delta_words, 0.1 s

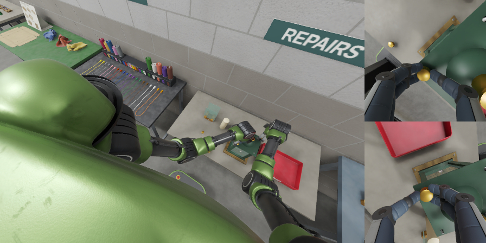R 558 817 316, -6 100 -6, -73 -8 -68, 13, tips 0 -16 144, 12 14 146, -12 15 146. L 387 818 276, -8 100 -2, 99 8 14, 13, tips 0 15 143, 12 -13 145, -12 -16 145. Base. Camera 1018, 0 88 48, 100 0 0

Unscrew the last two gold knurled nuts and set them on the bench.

R right 1 up 2 near 1 cw 2 close 1t500499500i500501500m500501500 L up 2 near 2 cw 2 close 1t500501500i500499500m500499500 B500500500
